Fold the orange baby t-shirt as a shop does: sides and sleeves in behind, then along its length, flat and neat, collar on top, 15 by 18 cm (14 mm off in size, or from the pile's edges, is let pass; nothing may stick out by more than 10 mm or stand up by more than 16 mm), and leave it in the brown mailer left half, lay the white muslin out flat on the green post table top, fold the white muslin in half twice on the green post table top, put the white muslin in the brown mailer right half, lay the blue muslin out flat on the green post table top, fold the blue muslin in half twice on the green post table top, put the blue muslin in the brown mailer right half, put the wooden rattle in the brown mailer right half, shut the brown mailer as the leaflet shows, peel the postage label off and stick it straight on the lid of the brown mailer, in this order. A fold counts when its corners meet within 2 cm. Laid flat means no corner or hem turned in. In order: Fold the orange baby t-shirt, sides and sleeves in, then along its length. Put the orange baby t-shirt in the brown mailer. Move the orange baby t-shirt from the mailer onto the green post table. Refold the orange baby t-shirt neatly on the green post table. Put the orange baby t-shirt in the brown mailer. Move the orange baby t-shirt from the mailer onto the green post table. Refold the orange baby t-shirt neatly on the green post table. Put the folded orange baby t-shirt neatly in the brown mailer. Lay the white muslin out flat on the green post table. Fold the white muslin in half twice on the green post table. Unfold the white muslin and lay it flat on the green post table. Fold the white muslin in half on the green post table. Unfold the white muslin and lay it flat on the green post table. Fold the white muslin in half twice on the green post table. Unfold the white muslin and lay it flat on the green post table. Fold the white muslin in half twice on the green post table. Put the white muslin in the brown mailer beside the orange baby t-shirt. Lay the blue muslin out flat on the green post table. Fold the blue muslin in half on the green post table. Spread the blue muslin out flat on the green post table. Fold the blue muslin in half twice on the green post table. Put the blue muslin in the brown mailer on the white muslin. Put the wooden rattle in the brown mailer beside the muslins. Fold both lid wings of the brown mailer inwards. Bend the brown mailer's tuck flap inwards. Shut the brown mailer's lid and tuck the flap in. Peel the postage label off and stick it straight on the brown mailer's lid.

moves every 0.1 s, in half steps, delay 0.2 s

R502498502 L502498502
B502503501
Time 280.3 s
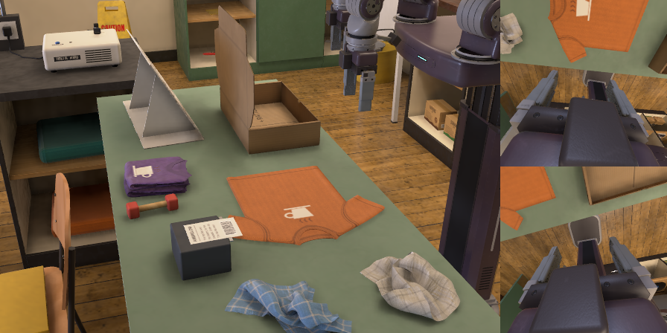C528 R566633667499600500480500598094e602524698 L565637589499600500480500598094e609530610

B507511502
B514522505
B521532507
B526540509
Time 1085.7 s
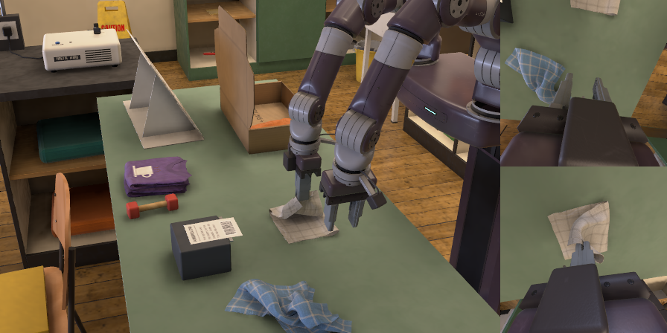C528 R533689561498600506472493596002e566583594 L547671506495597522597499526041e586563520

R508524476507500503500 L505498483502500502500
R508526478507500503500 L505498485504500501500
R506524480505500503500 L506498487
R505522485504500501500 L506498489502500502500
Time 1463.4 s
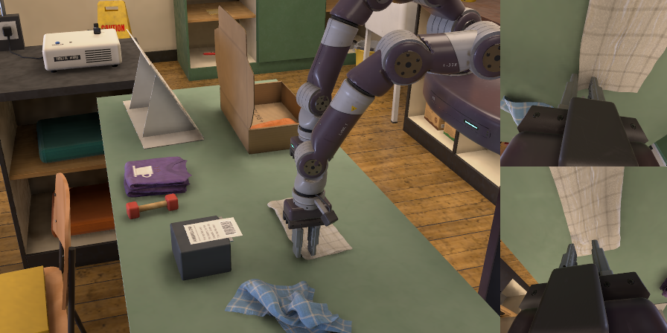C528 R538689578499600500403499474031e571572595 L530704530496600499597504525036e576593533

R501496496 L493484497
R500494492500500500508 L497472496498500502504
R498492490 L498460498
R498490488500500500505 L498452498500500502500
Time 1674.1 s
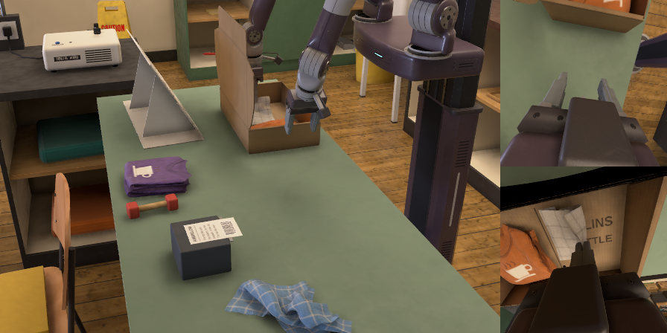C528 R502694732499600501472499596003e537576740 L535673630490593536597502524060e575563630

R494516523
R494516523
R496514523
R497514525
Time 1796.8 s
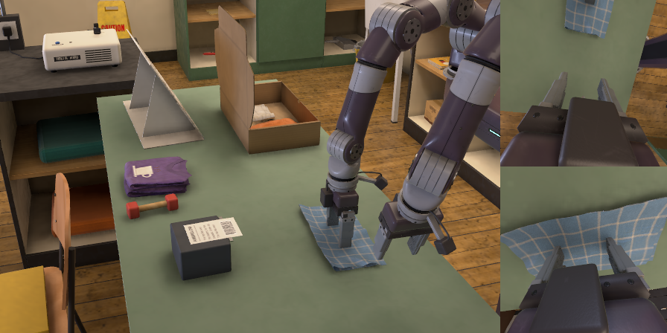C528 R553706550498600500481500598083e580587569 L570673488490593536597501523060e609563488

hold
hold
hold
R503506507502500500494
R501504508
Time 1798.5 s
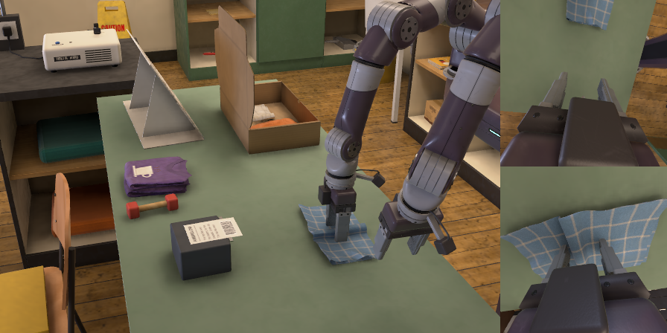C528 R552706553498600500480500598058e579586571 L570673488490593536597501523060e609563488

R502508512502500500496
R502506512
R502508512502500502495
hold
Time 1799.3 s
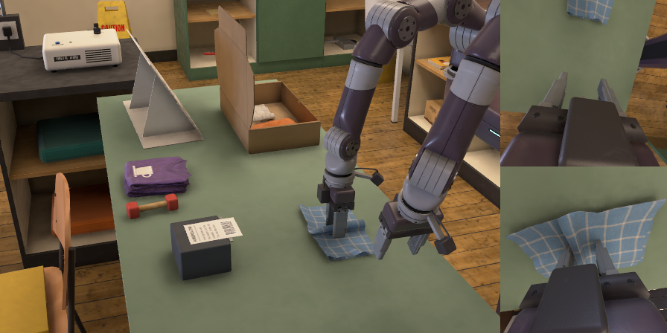C528 R552706555499600500481500598042e578586572 L570673488490593536597501523060e609563488

R502506510502500500496
R502508512
R502508510502500502495
R504508509
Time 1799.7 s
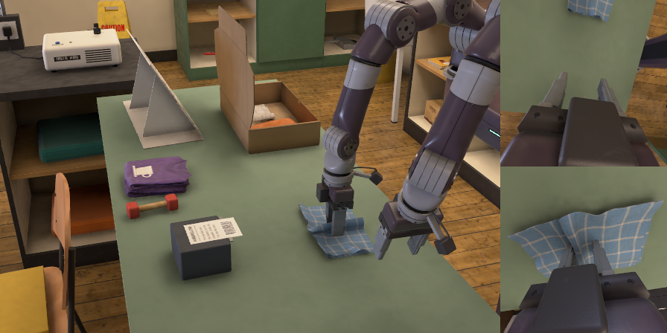C528 R551706556499600500481500598035e578586573 L570673488490593536597501523060e609563488

R504508509502500500496
R502508512
R502508512502500500495
R502508512
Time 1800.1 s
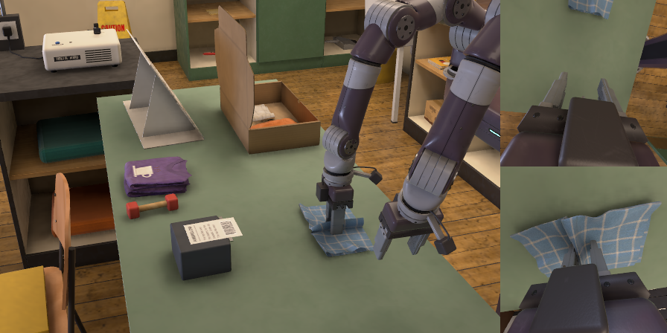C528 R551706557499600500481500598026e577586573 L570673488490593536597501523060e609563488

R502508512500500500496
hold
R504506509
hold
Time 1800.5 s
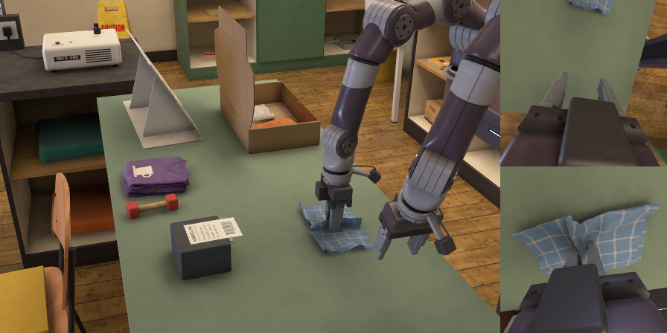C528 R551706558499600499481500598018e577586574 L570673488490593536597501523060e609563488

hold
hold
R503504506502500500497
R503500506502500500508
R503500506
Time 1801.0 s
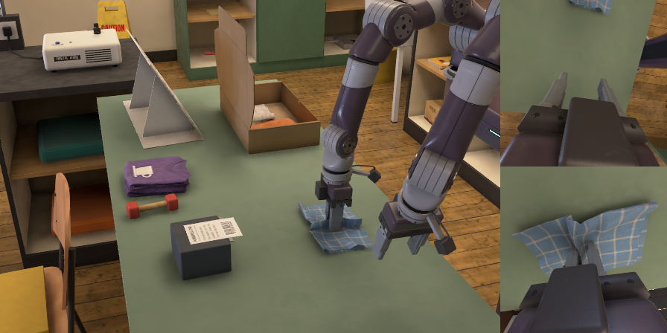C528 R551706558499600500481500598018e577586574 L570673488490593536597501523060e609563488

R503502506500500500497
R501502508
R501502508
R501502506500500500497
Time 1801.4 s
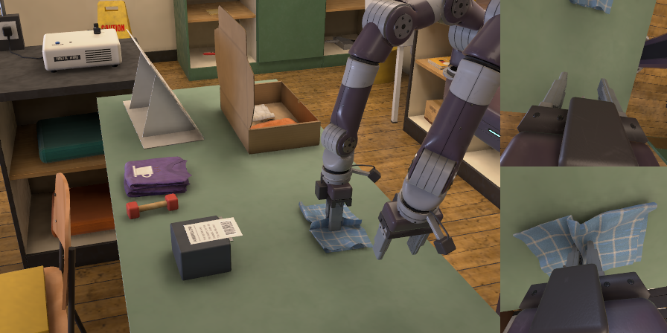C528 R551706559499600500481500598013e577586575 L570673488490593536597501523060e609563488

R501504506
R501504504500500502497
R503502504
R503502504500500500497
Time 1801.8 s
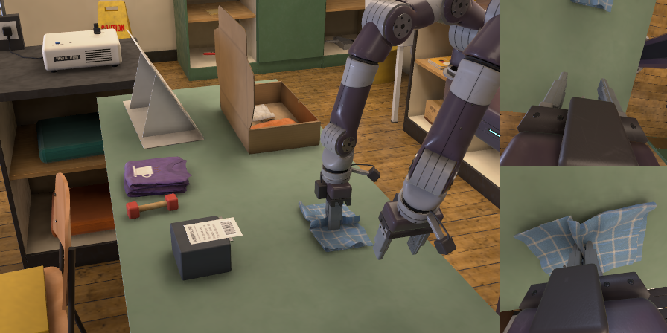C528 R551706560498600500481500598006e577586575 L570673488490593536597501523060e609563488

hold
R503504504
hold
hold
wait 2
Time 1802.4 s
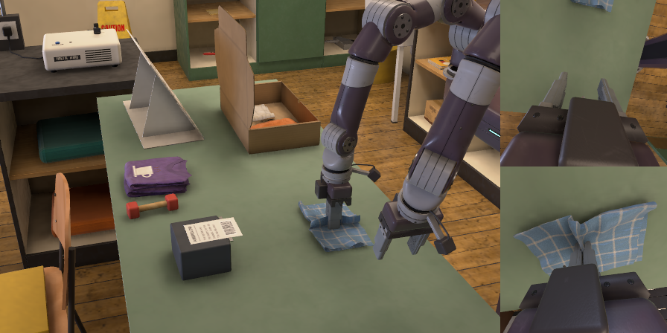C528 R551706560498600500481500598006e577586575 L570673488490593536597501523060e609563488

R503502504
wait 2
R502496502
R502490502
R500484502
R502478502
R502472502
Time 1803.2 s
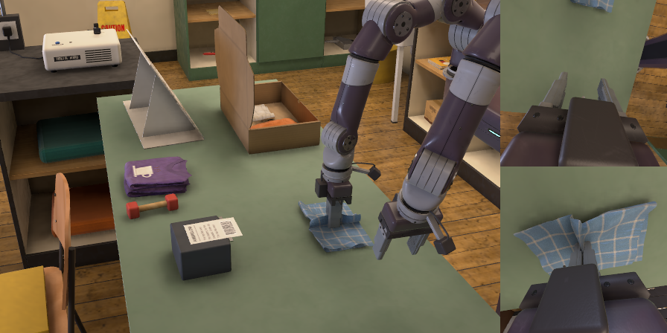C528 R551704560498600500481499598006e577584575 L570673488490593536597501523060e609563488

R500470500
R500470500
R502472502
R502470500
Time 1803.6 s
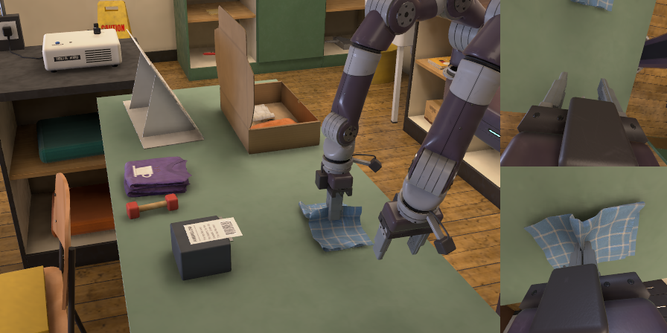C528 R551698560498600500481499598006e579578576 L570673488490593536597501523060e609563488

R502470500502498500500
R502470502
R502470502500498500500
R502472502
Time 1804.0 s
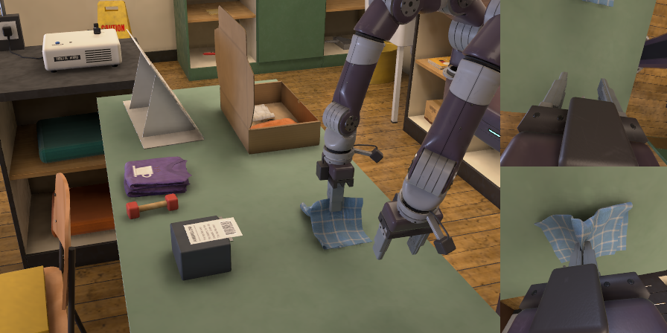C528 R551692559498600501480499598006e580573576 L570673488490593536597501523060e609563488

R502472500
R504470497500498500500
R505468495500496500500
R507472493500496500500
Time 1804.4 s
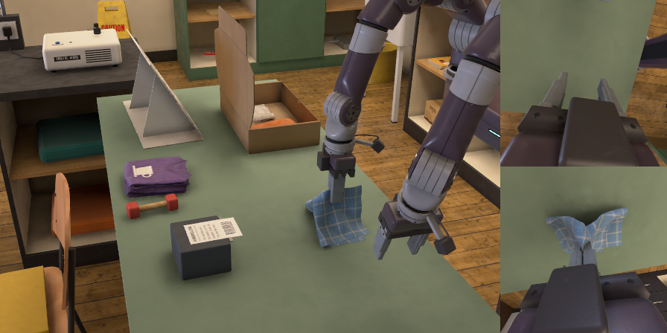C528 R551685559498600501479499598006e583568577 L570673488490593536597501523060e609563488

R508474490500496498500
R508482486
R509488482500498500500
R510492480
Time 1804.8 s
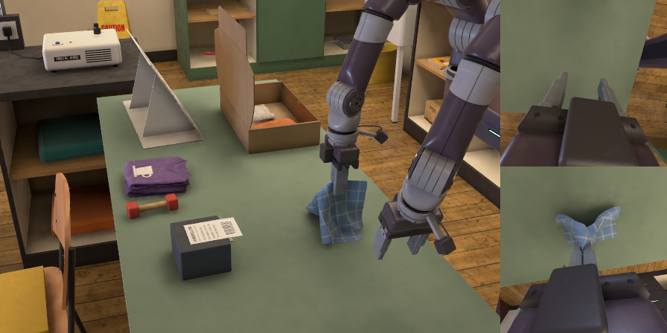C528 R553680556499600500476499597006e585564577 L570673488490593536597501523060e609563488

R510494476
R510496476
R510496478
R507496482
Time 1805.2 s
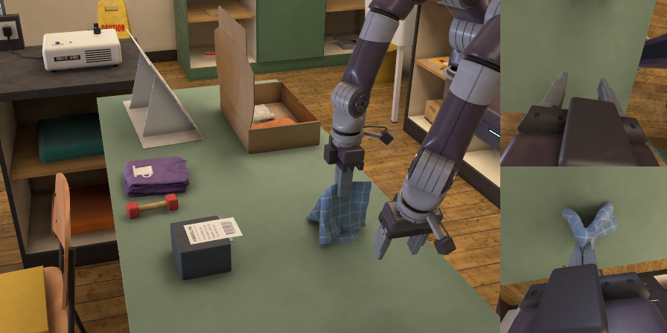C528 R555679551498600501476499597006e587564574 L570673488490593536597501523060e609563488

R506496489
hold
R502498500
hold
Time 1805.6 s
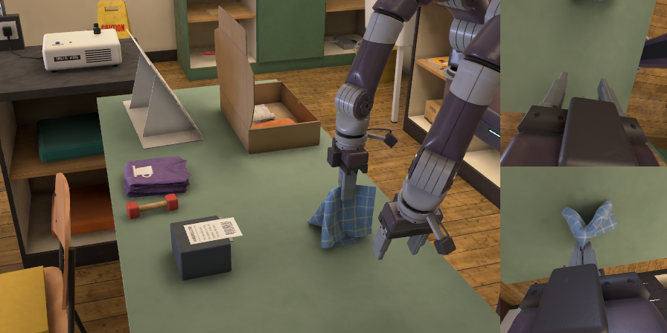C528 R556679547498600501476499597006e588564572 L570673488490593536597501523060e609563488

hold
hold
hold
hold
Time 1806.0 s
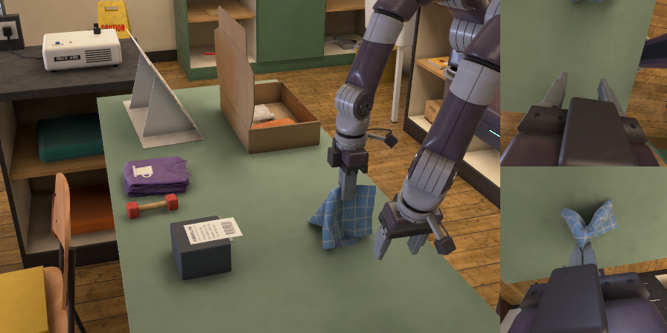C528 R556679547498600500476499597006e588564572 L570673488490593536597501523060e609563488

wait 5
R501504504
R501508506
R500512508
R500516510
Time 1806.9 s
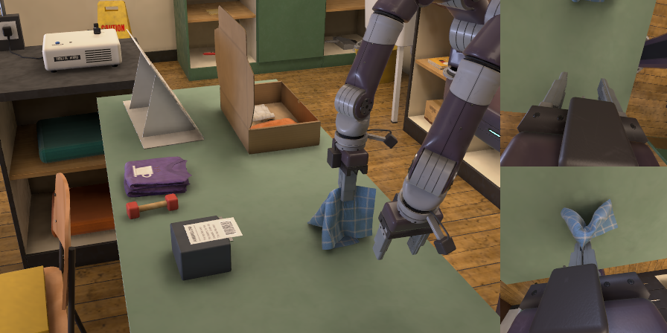C528 R555680548498600500476499597006e587565572 L570673488490593536597501523060e609563488

R500520510
R500522508
R500522508
R500522508
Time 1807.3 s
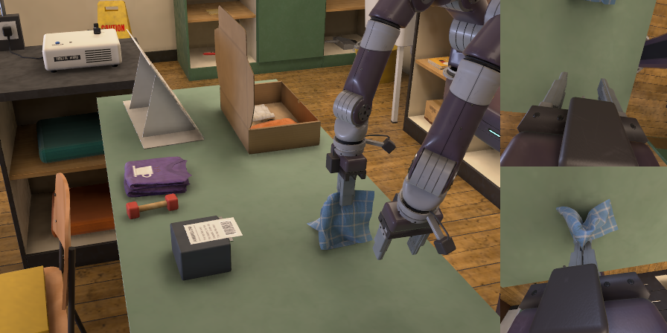C528 R555684549499600500476499597006e586568572 L570673488490593536597501523060e609563488

R501522508
R503524507
R503522507
R503522507
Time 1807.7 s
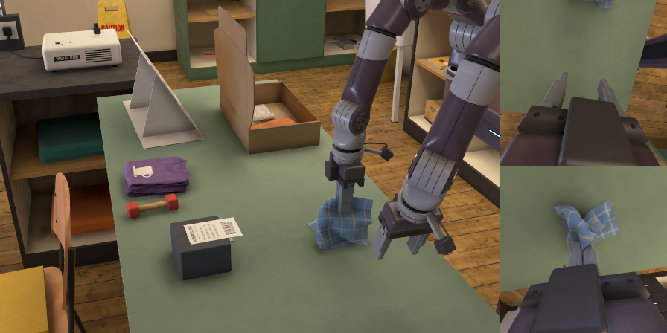C528 R555690551499600500476499597006e584572571 L570673488490593536597501523060e609563488

R505522505
R505518505
R503514506
R501510504
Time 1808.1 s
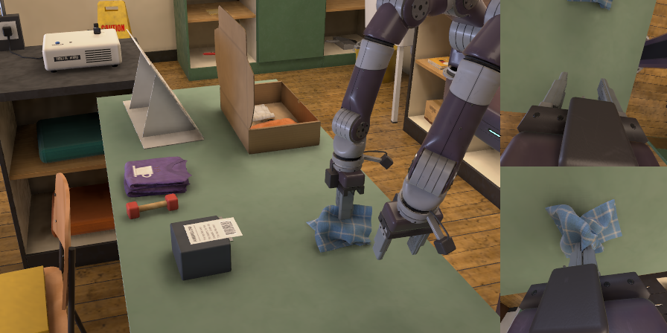C528 R556695551499600501476499597006e583576571 L570673488490593536597501523060e609563488

hold
R502500502
hold
hold
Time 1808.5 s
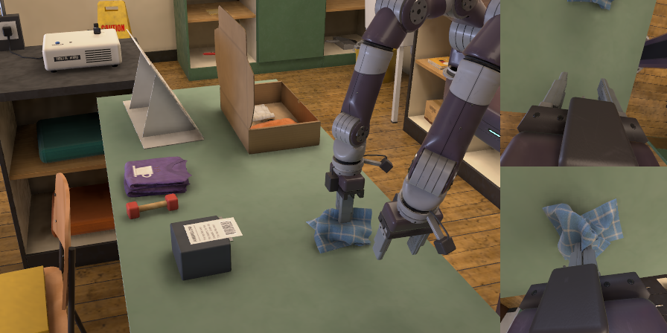C528 R556697552498600500476499597006e582577571 L570673488490593536597501523060e609563488

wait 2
R502508502
R502516502500500500511
R503514504
R503508504500500500528
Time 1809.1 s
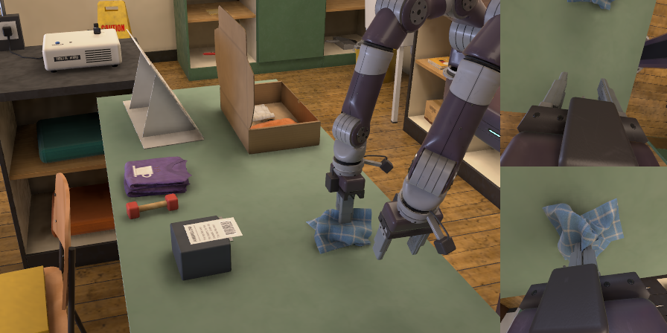C528 R556698552498600500476499597006e582579570 L570673488490593536597501523060e609563488

hold
hold
hold
R500494502500500500513
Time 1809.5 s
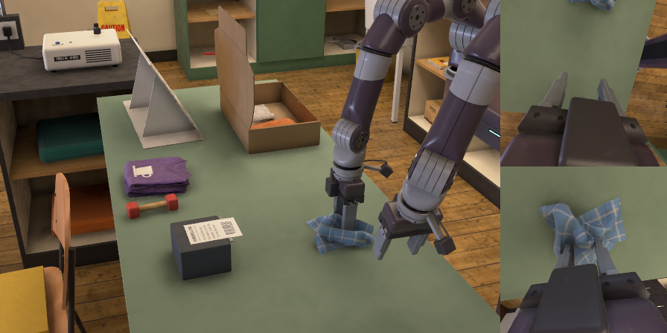C528 R556700552499600501476499597043e582580570 L570673488490593536597501523060e609563488

R498478502
R496460503500500500508
R494452503
R493452503
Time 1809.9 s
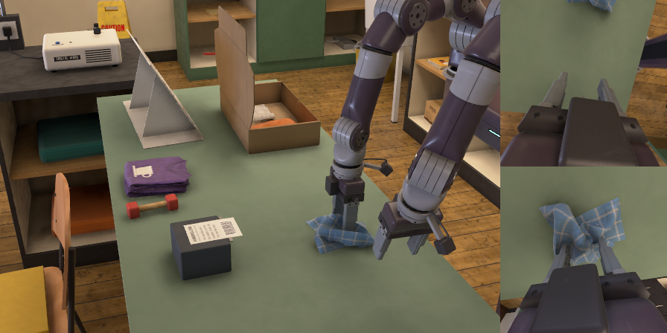C528 R556697552499600501476499597064e583576571 L570673488490593536597501523060e609563488

R489456504
R484460503500500500504
R482462503
R480462504
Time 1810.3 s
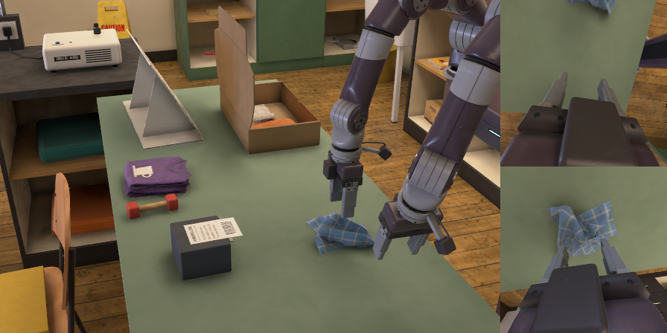C528 R553687552498600501476499597068e584569574 L570673488490593536597501523060e609563488

R480464504
R483468505
R487472505
R490480502500500500503
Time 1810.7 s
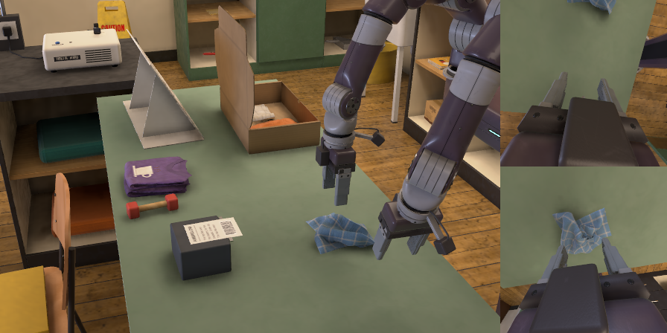C528 R549679553498600501476499597067e584565576 L570673488490593536597501523060e609563488

R496490503
hold
hold
hold
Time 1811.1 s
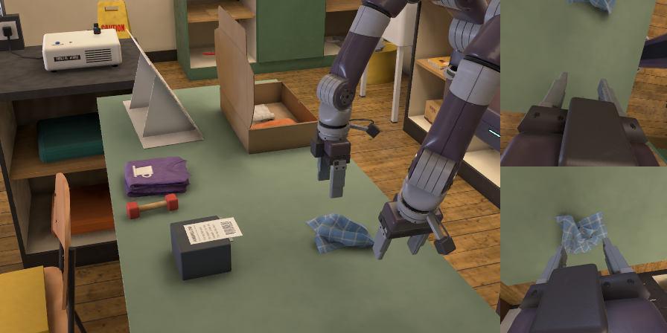C528 R547675553499600501476499597070e584564577 L570673488490593536597501523060e609563488

hold
R503500504500494500500 L501500506
R503500506500486500497 L502500512498500500500
R505502507500480500500 L503500516
R506502511500476500500 L503502518498500500500
R506504511500472500500 L504504520498500498500
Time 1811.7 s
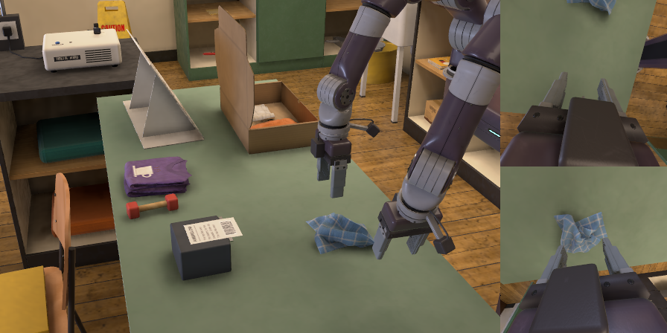C528 R547676554499600501469499595067e584564577 L570673489490593535597502523060e609562490

R508504511500468500500 L502504522496500499497
R508504513500466500500 L502502524
R507504513500466500496 L502502524498500500500
R507504513500468500500 L504504524496500499500
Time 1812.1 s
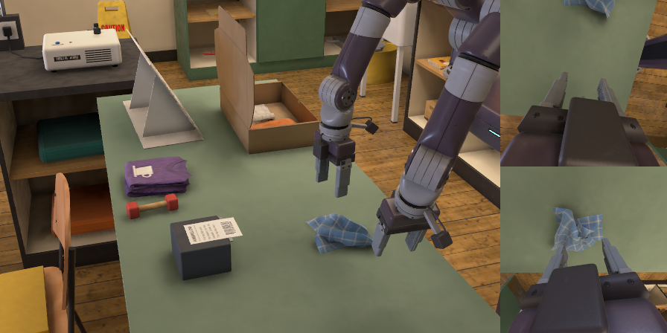C528 R548677556499600501448499585067e584564578 L570675494491594533597502523057e608562493

R508504513500468500500 L504504522
R508504511500466500500 L502502522498500500500
R508504511500466500497 L502502522498500500500
R508504511500468500500 L502504522496500499500
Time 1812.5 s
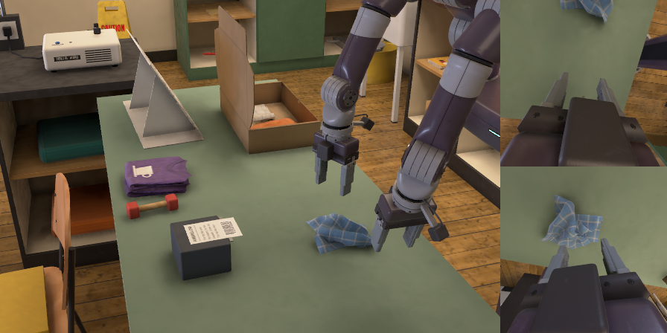C528 R550678558498600500427499569063e584563579 L571676499491595531597502523057e607562496

R508504511500468500500 L502504524
R508504513502468500500 L502502524498500500500
R508504513502468500497 L504502522498500500500
R508504511500468500500 L504504522496500499500
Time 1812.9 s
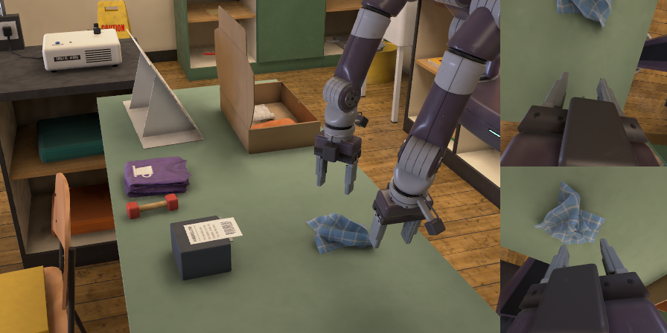C528 R551680560498600500412498548060e584563579 L571677503492595529597502524057e606561500

R508504511500466500500 L502504522496500499497
R506504511500466500500 L502504522
R506504511500468500497 L502504522498500500500
R508504511500468500500 L502504524498500498500
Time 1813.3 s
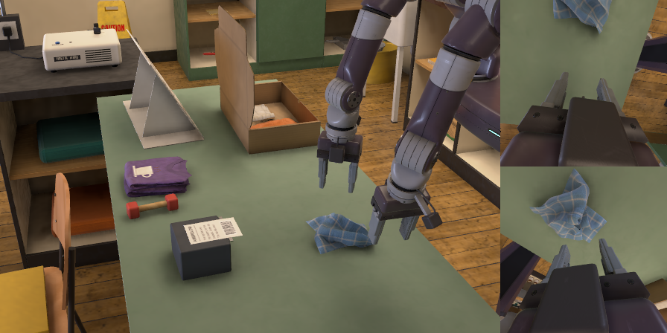C528 R553681562498600501403498523057e584564580 L571678508492596526597502523054e605561503

R508504513500468500500 L504502522496500499500
R508504513500468500500 L504502522
R508504511500466500497 L502504522498500500500
R508504511502466500500 L502504522498500500500
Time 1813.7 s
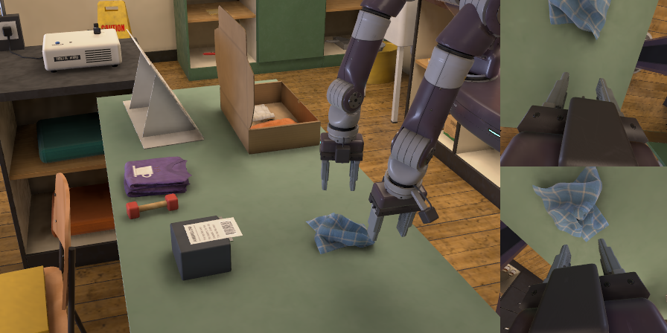C528 R554682565498600500400498498054e584564581 L571679513493597524597501523054e605561507

R508504511502468500500 L502502522498500498500
R508504511500468500500 L502502522496500499500
R508504511500468500497 L504504522496500501497
R508504511500468500500 L504504522498500500500
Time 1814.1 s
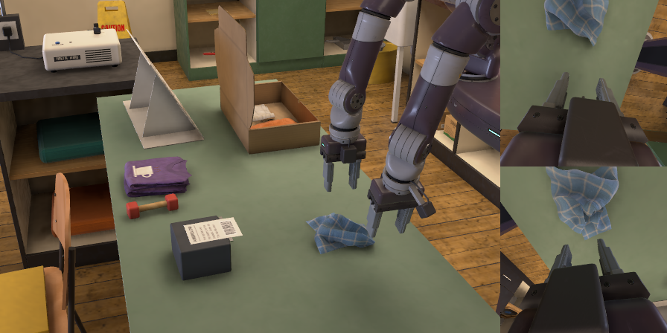C528 R555684567499600501404499473051e583564582 L571680518493597522597501524054e604562511

R508504511500466500500 L502502522498500498500
R508504511500466500500 L502504520
R506504511500468500497 L502504522498500500500
R508504511500468500500 L504504522496500501500
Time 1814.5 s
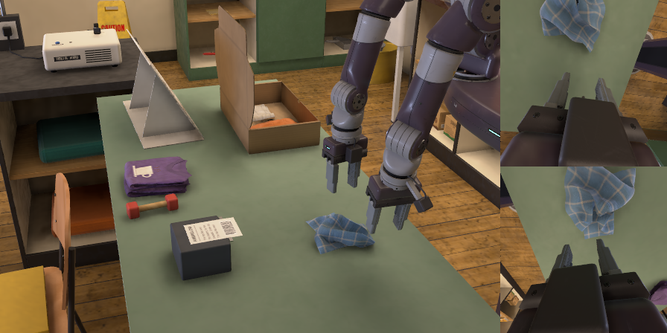C528 R557685569499600501414499449049e583564583 L572681522494598520597501523051e603562515

R508504511500468500500 L504504522
R508504511500470500500 L504504520498500498500
R506504509500474500500 L503502518498500498500
R505502507500478500500 L501500514498500500500
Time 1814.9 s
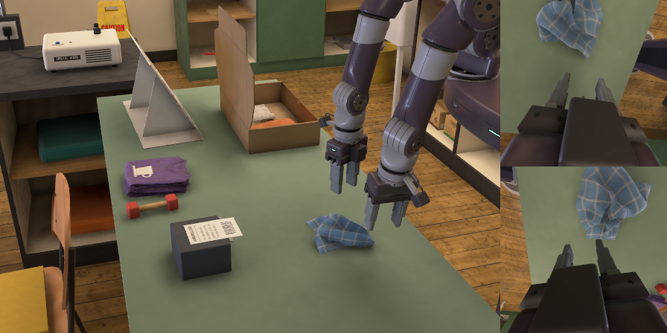C528 R558686571499600500430499429046e583565584 L572683527494598518597502524051e602563519

R505500505500484500500 L500500510
hold
L502500502
hold
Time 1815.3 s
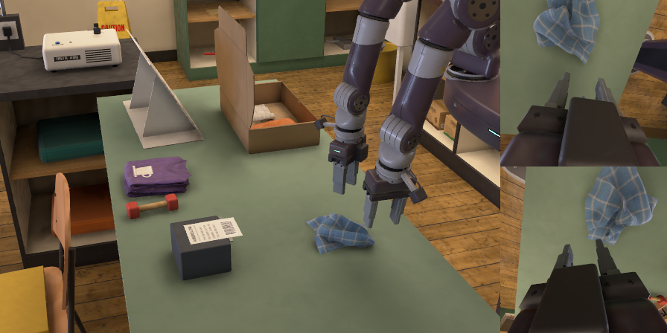C528 R559687573499600500441499419046e582565584 L572683530494599516597502524051e601563521

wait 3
R504500499
L502498500
R502498500
hold
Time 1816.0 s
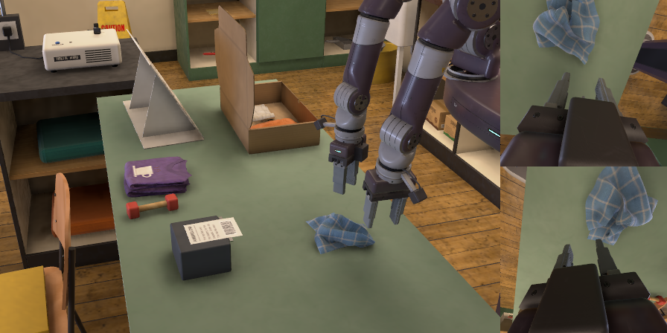C528 R559687573499600500441499419046e582565584 L572683530494598516597502523051e601563521

hold
hold
R503506495500496502494
R504512487498494502486
R502518479496494503500
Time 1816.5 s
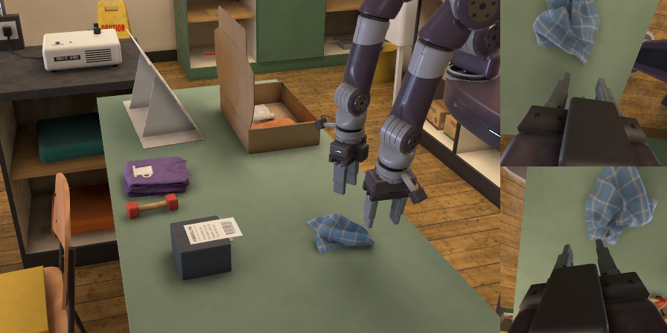C528 R559688572498600500442499419039e582565583 L572683530494598516597502523051e601563521

R503524475494492503490
R505528471494490503500
R505530471494488503490
R501530475493488505500
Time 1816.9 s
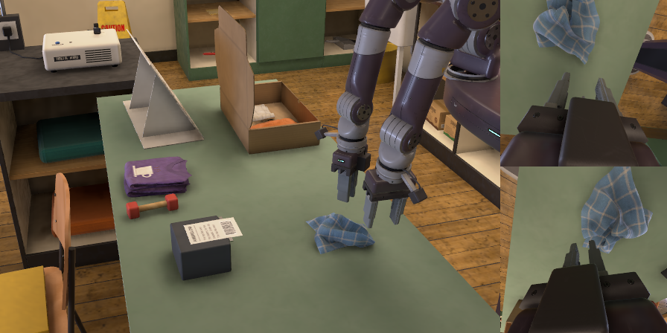C528 R559693567497600497447496415021e582570580 L572683530494598516597502523051e601563521

R501532484493490505500
R502534491494494503500
R501532496494498503500
R500524498494500503500
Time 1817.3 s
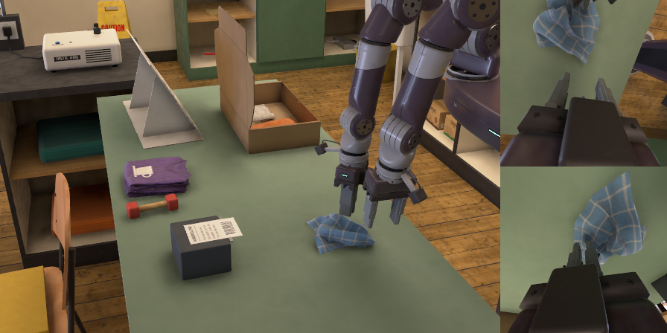C528 R560701563494600493454491412011e582578578 L572683530494598516597502523051e601563521

R500516500496500503503
R502508500498500502503
R502502500498500500495
hold
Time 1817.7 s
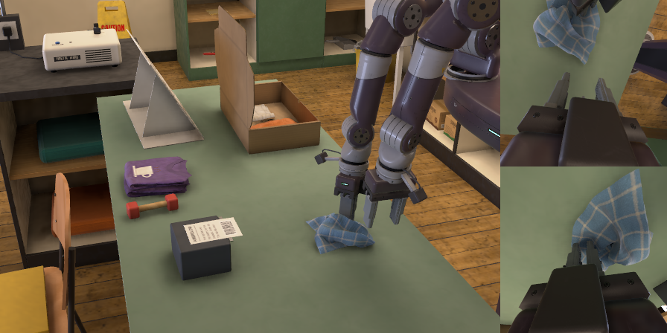C528 R559705562493599490454488412014e583582579 L572683530494598516597502523051e601563521

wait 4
R502500500
hold
R502500500
R503502504500502500500
R506502509500504500500
